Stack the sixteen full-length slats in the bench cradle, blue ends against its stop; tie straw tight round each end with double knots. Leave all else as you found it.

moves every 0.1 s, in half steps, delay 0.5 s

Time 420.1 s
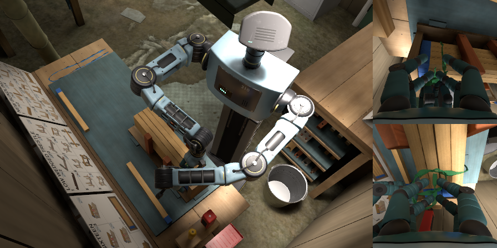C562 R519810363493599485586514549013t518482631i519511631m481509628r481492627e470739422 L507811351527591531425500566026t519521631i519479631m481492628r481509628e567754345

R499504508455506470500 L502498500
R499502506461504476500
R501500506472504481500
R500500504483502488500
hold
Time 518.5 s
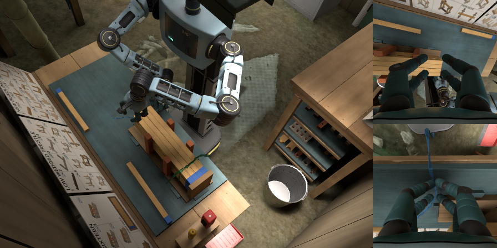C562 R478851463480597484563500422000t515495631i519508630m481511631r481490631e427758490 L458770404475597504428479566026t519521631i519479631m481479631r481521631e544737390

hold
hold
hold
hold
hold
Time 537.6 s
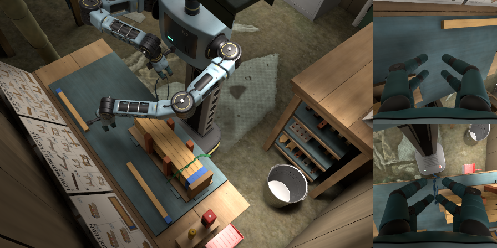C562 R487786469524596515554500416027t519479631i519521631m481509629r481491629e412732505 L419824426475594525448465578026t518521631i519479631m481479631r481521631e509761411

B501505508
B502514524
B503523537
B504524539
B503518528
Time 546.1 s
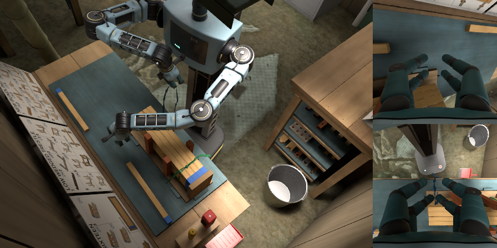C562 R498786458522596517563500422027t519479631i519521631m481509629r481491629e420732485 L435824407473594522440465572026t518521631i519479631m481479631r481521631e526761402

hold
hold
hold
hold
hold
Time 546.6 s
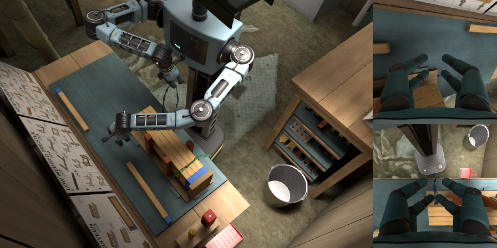C562 R498786458522596517563500422027t519479631i519521631m481509629r481491629e420732485 L435824407473594522440465572026t518521631i519479631m481479631r481521631e526761402

hold
hold
hold
hold
hold
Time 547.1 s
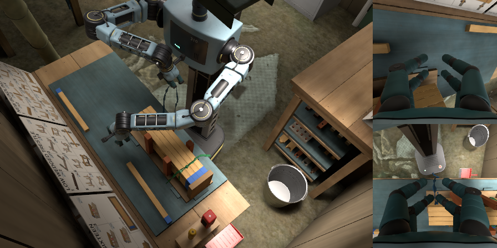C562 R498786458522596517563500422027t519479631i519521631m481509629r481491629e420732485 L435824407473594522440465572026t518521631i519479631m481479631r481521631e526761402

hold
hold
hold
hold
hold
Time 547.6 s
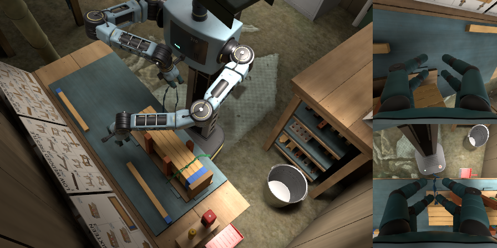C562 R498786458522596517563500422027t519479631i519521631m481509629r481491629e420732485 L435824407473594522440465572026t518521631i519479631m481479631r481521631e526761402

hold
hold
hold
hold
hold
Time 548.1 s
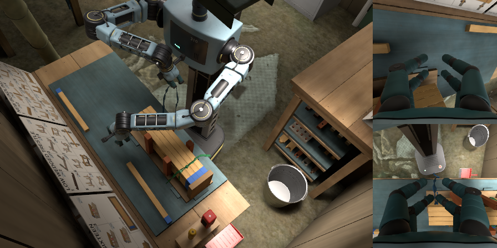C562 R498786458522596517563500422027t519479631i519521631m481509629r481491629e420732485 L435824407473594522440465572026t518521631i519479631m481479631r481521631e526761402

hold
hold
hold
hold
hold
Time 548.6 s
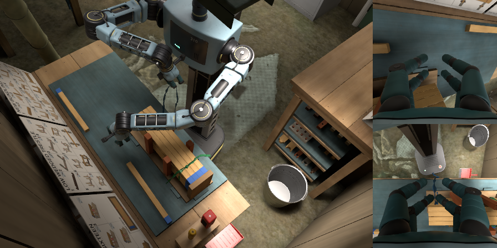C562 R498786458522596517563500422027t519479631i519521631m481509629r481491629e420732485 L435824407473594522440465572026t518521631i519479631m481479631r481521631e526761402

hold
hold
hold
R498502496 L504502502
R491504491 L504506502502500502500
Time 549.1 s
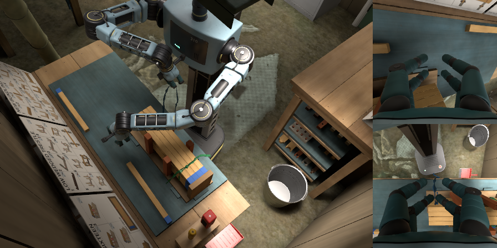C562 R498786458522596517563500422027t519479631i519521631m481509629r481491629e420732485 L435824407473594522440465572026t518521631i519479631m481479631r481521631e526761402

R484508482502500498500 L508512499504500504500
R477510474 L510518499506502503500
R473514469504500498500 L512524499509502505500
R470518467504500498500 L514530499509502505500
R473520471504502496500 L516534496511502507500
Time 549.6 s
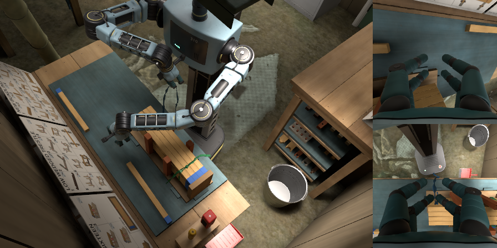C562 R498786457522596517563500422027t519479631i519521631m481509629r481491629e420733485 L435825407472594522440465572026t518521631i519479631m481479631r481521631e526762402

R477522476 L518538496511502507500
R484524486502500496500 L518538496513502509500
R491524493502500498500 L518540498513502509500
R498528496504500496500 L518538496513502509500
R500530500 L518536496511502507500
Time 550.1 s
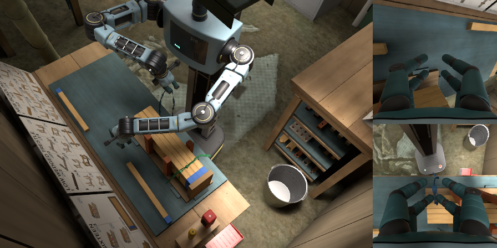C562 R493789451524595520563500422027t519479631i519521631m481509629r481491629e419735486 L437829407470592527442460571026t518521631i519479631m481479631r481521631e528764401

R502530502504500496500 L516532498509502507500
R502530504 L514528499509502505500
R509530509504500496500 L510522501
R516530514504500496500 L508514499504500504500
R526534521e504518496 L504506502502500502500
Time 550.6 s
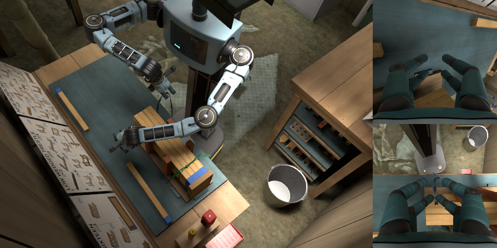C562 R490795449527594522562500422027t519479631i519521631m481509629r481491629e418740487 L440838406465587536445450567026t518521631i519479631m481479631r481521631e532771402

R533538527e507514491
R542544534e509516489 L502500502
R548552539498500502500e512518485
R553556543496500502500
R553560545496500504500
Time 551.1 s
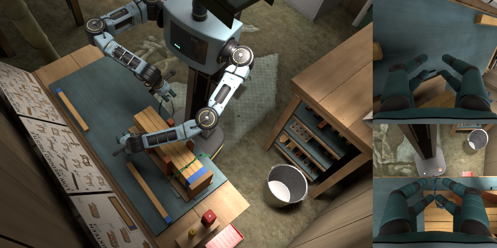C562 R492801450530592524563500422027t519479631i519521631m481509629r481491629e418744487 L442842405463584540447446565026t518521631i519479631m481479631r481521631e533774403

R548560541
R544560538
R538560532
R533560529
R524562522
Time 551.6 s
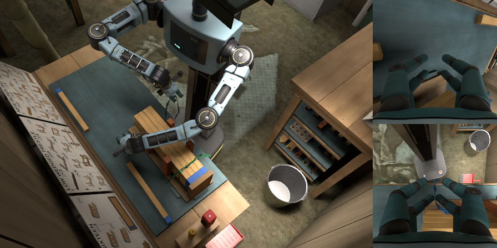C562 R500810457528593523563500422027t519479631i519521631m481509629r481491629e420747484 L442842405463584540447446565026t518521631i519479631m481479631r481521631e533774403

R517566512498500500500
R513572507496500502500
R510576501
R510568499496500502500e521526490
R508554497496500502500e519520490
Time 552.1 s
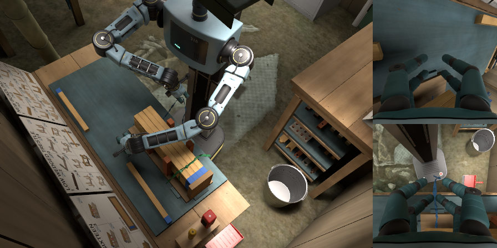C562 R508823463527593523563501422027t519479631i519521631m481509629r481491629e425753480 L442842405463584540447446565026t518521631i519479631m481479631r481521631e533774403

R504534498
R502518500496500502500
hold
hold
hold
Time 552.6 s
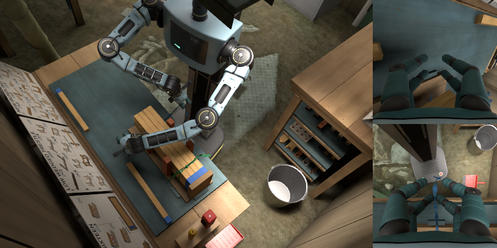C562 R511837464526594522563501422027t519479631i519521631m481509629r481491629e429761479 L442842405463584540447446565026t518521631i519479631m481479631r481521631e533774403

hold
hold
hold
hold
hold
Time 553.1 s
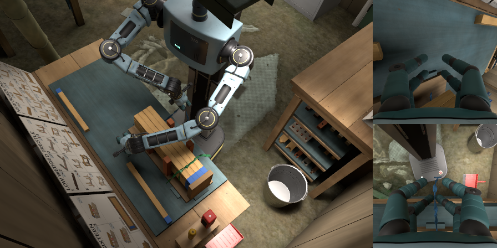C562 R511840463525595520563500422027t519479631i519521631m481509629r481491629e430762478 L442842405463584540447446565026t518521631i519479631m481479631r481521631e533774403

hold
hold
hold
hold
hold
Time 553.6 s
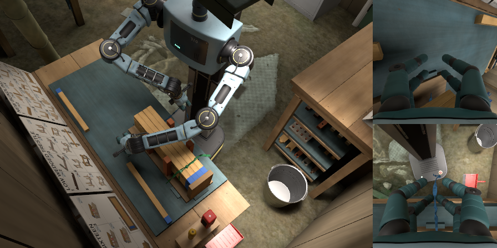C562 R511840463525595520563500422027t519479631i519521631m481509629r481491629e430762478 L442842405463584540447446565026t518521631i519479631m481479631r481521631e533774403

hold
hold
hold
hold
hold
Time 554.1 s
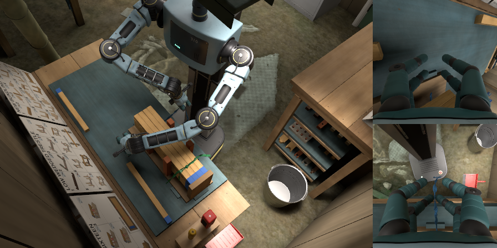C562 R511840463525595520563500422027t519479631i519521631m481509629r481491629e430762478 L442842405463584540447446565026t518521631i519479631m481479631r481521631e533774403

hold
hold
hold
R498502498498500502500
R493506491495500507500
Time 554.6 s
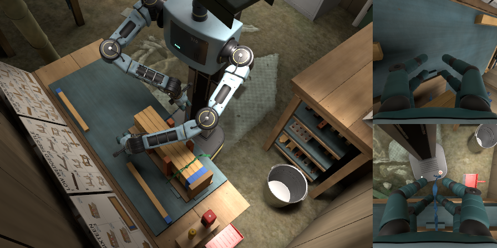C562 R511840463525595520563500422027t519479631i519521631m481509629r481491629e430762478 L442842405463584540447446565026t518521631i519479631m481479631r481521631e533774403

R484512482491500513500
R475518472486500518500
R466520467484500520500
R462520462482500520500
R458518460484500520500
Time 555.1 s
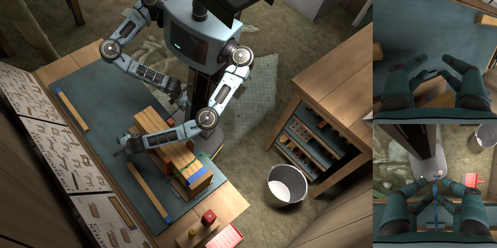C562 R511840463525595520563500422027t519479631i519521631m481509629r481491629e430762478 L442842405463584540447446565026t518521631i519479631m481479631r481521631e533774403

R454514461486500518500
R447510457489500513500
R443506454491500511500
R447504457493500509500
R456502466e490488505
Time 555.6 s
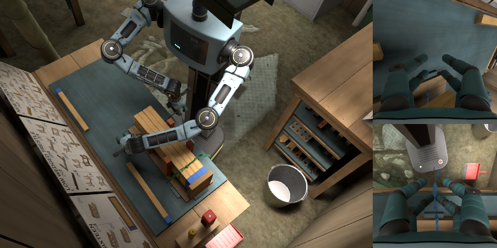C562 R505844456513599511563500422027t519479631i519521631m481509629r481491629e432760476 L442842405463584540447446565026t518521631i519479631m481479631r481521631e533774403

R472500479e494490503
Re494492503
hold
hold
hold
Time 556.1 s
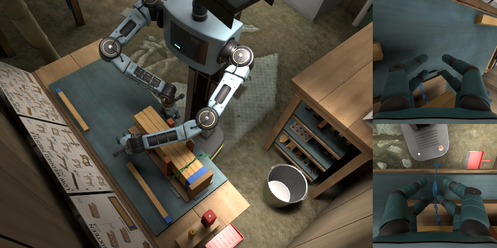C562 R494846447505600504563500422027t519479631i519521631m481509629r481491629e430758476 L442842405463584540447446565026t518521631i519479631m481479631r481521631e533774403

hold
hold
hold
hold
hold
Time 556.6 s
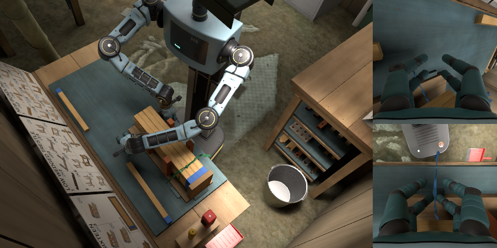C562 R491846445504600504563500422027t519479631i519521631m481509629r481491629e430757477 L442842405463584540447446565026t518521631i519479631m481479631r481521631e533774403

hold
hold
hold
hold
hold
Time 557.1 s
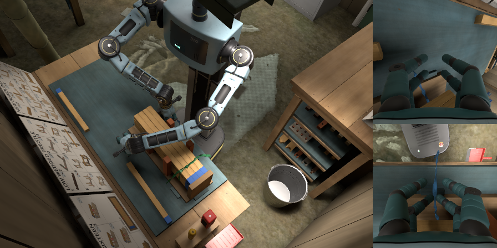C562 R491846445504600504563500422027t519479631i519521631m481509629r481491629e430757477 L442842405463584540447446565026t518521631i519479631m481479631r481521631e533774403

hold
hold
hold
hold
hold
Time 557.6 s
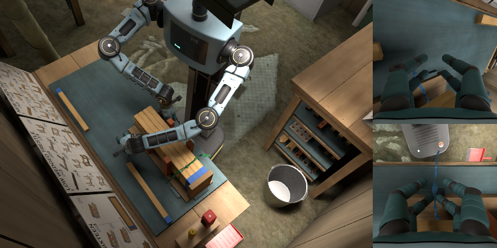C562 R491846445504600504563500422027t519479631i519521631m481509629r481491629e430757477 L442842405463584540447446565026t518521631i519479631m481479631r481521631e533774403

hold
hold
hold
hold
hold
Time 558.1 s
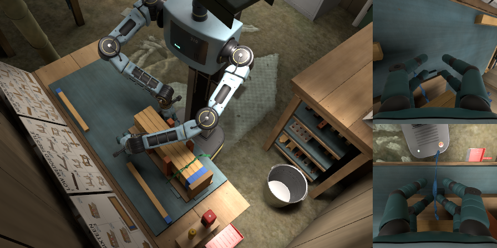C562 R491846445504600504563500422027t519479631i519521631m481509629r481491629e430757477 L442842405463584540447446565026t518521631i519479631m481479631r481521631e533774403

hold
hold
hold
hold
hold
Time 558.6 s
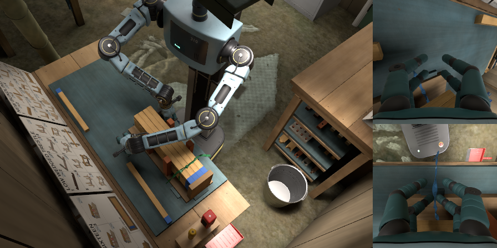C562 R491846445504600504563500422027t519479631i519521631m481509629r481491629e430757477 L442842405463584540447446565026t518521631i519479631m481479631r481521631e533774403

hold
hold
hold
hold
hold
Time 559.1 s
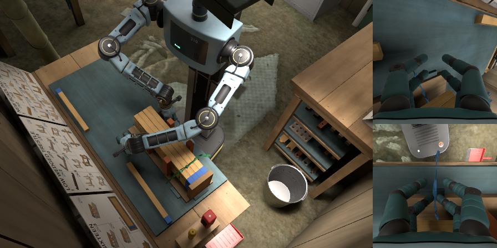C562 R491846445504600504563500422027t519479631i519521631m481509629r481491629e430757477 L442842405463584540447446565026t518521631i519479631m481479631r481521631e533774403

hold
L506498499493498493500
L512500499486496483500
L517502494473492471500
L523504494464488460500
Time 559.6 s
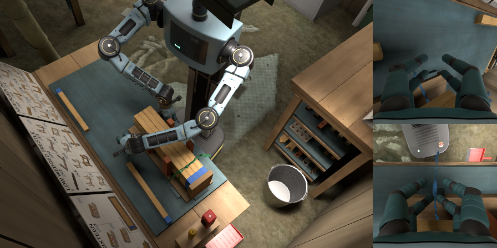C562 R491846445504600504563500422027t519479631i519521631m481509629r481491629e430757477 L442842405463584540447446565026t518521631i519479631m481479631r481521631e533774403

L527504489457484452500
L529504487454484448500
R500500502 L525502487459484456500
L521500490466488465500
L513498493478492478500
